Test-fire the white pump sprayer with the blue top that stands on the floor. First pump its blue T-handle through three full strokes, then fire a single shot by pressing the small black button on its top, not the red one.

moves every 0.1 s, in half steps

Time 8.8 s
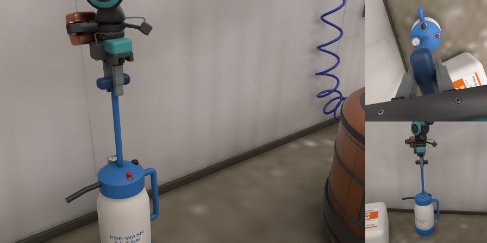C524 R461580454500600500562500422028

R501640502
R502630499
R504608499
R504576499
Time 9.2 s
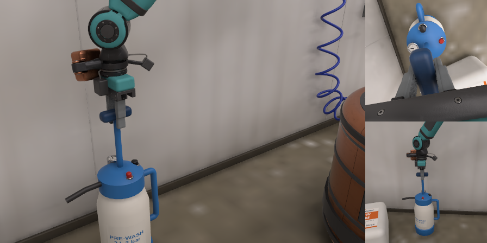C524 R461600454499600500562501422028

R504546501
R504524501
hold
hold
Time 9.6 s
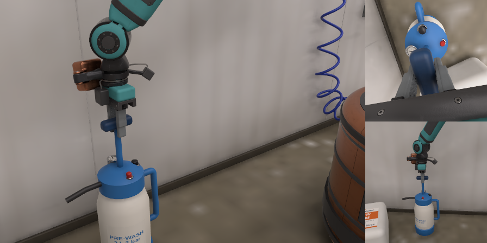C524 R461604454499600500562500422028

R502504499499500498540
R504500501502498499540
R522502510506498506540
R543504522512498513540
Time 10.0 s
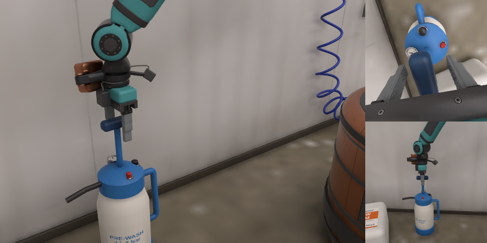C524 R462605454499600501562501422067

R570512528521500521540
R586524527527500525539
R583532511526500528500
R570536495523500526500
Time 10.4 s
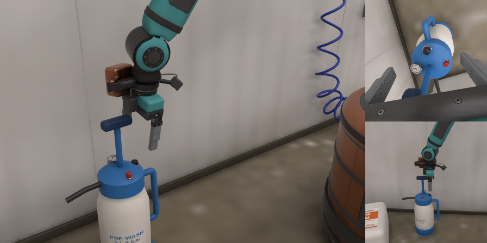C524 R475609458484598515561522424110

R555538480520500523500
R546540473519500519500
R529558466517500520500
R512582458516500518500
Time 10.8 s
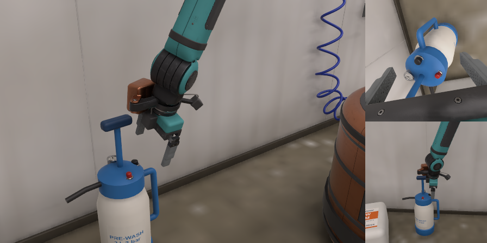C524 R481617454473593525557537427110

R492588467512500513500
R477578482507500508500
R479550498
hold
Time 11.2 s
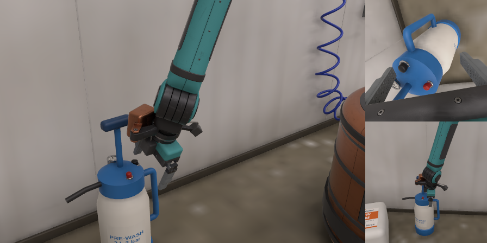C524 R479629451469591529555542428110

hold
hold
R500498500
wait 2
R502512499
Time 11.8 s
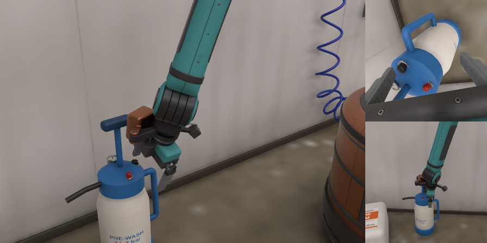C524 R478630451469590529555542428110

R502528499
R502544499500502500500
R503546501
R503536501
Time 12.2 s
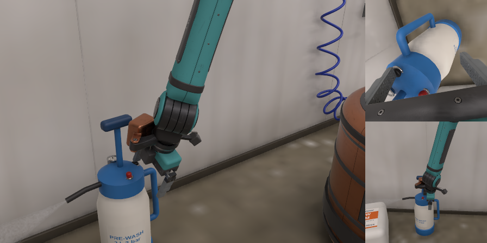C524 R478635451468590531554544428110

hold
hold
hold
hold
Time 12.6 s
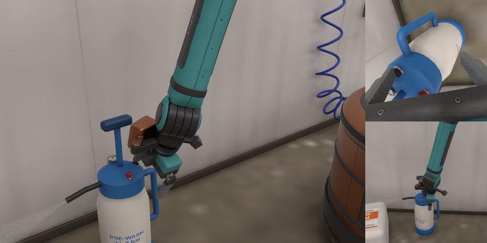C524 R478635451465588533552547429110

hold
R506492500
R511460501
R536438507
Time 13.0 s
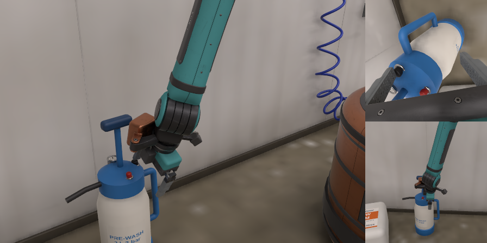C524 R478632451467589532553545429110

R563428513
R586414519
R595404520
R592390519
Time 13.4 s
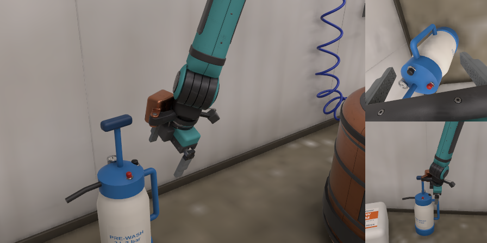C524 R491619454468590529555543428110

R584386519
R568396516
R550416511
R532446507
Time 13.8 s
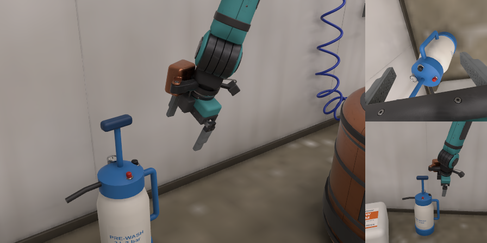C524 R502603456469590529555542428110

hold
hold
hold
hold
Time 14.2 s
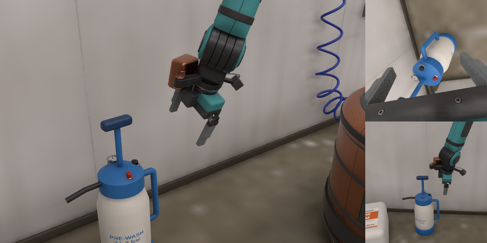C524 R503601456469590529555542428110

hold
hold
hold
hold
